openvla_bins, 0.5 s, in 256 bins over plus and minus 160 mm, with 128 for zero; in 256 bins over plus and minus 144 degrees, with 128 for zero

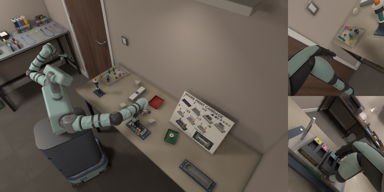R -69 231 1502, 2 68 74, -69 54 -48, 44, tips 13 11 104, 18 67 105, 3 68 105. L -726 -318 1726, 1 67 74, -87 37 -32, 81, tips 13 10 103, 18 -89 104, 3 -90 105. Base. Camera 1314, -1 -67 -74

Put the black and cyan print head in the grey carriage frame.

128 128 128 128 128 128 157 126 105 133 129 144 131 128 137 130 128 128 128 128 128 128 255 128 128 128 128 128 128 128 128 128 128 128 128
